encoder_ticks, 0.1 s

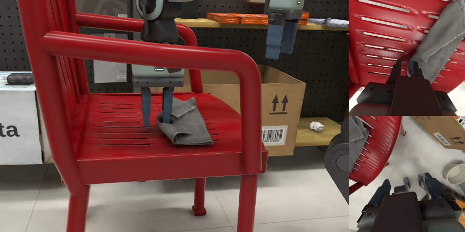R joints -51 44 -31 94 -5 43 29, 362 32 542, 0 0 -100, 0 -100 0, 94. L joints 17 60 14 48 -33 58 -46, 504 317 418, 0 0 -100, -71 -70 0, 30. Torso joints 34. Camera 123 821 660, 52 -78 -35, -82 -57 4
1464,2547,1694,3122,1996,2536,2380,94,2244,2728,2202,2592,1670,2712,1528,30,34

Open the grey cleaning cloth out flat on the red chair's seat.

1464,2547,1694,3122,1996,2535,2380,94,2232,2667,2205,2650,1670,2723,1528,30,34
